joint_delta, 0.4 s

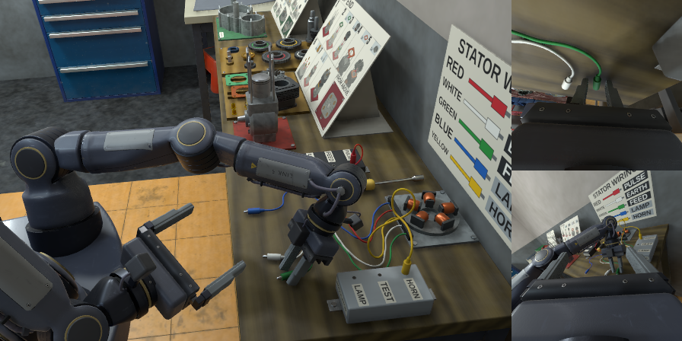R joints 48 -16 -3 149 87 72 55, 339 -228 251, 86 51 -7, 44 -80 -40, 110. L joints -22 92 47 20 136 -109 45, 501 -129 16, -50 -2 -86, 4 -100 0, 32. Torso joints 531. Camera 280 -736 737, 21 78 -58, 96 -29 -4

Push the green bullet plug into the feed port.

L498502500496500498499471
